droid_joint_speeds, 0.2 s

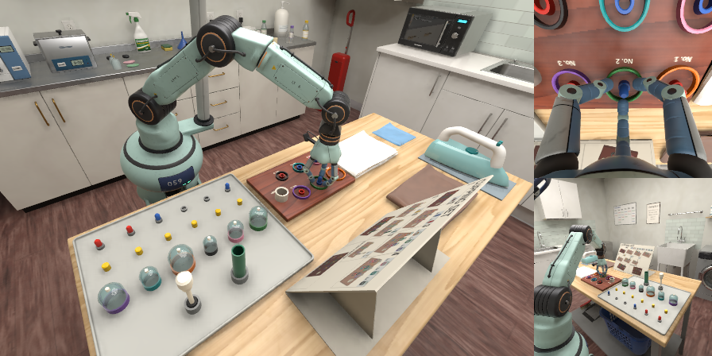R joints -35 38 72 -6 62 -23, 476 345 45, -1 1 -100, 50 87 0, 34, tips 0 -25 146, 21 12 146, -22 13 146. Torso joints 204. Base. Camera 872 -198 588, -60 47 -65, 60 80 4

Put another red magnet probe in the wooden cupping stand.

[0.01, -0.13, 0.01, 0.01, 0.12, -0.02, 0.77, 0.000, 0.009, 0.000, -0.011, -0.006, 0.000, 0.008, -0.005, 0.000, 0.000, 0.000, 0.000, 0.00]
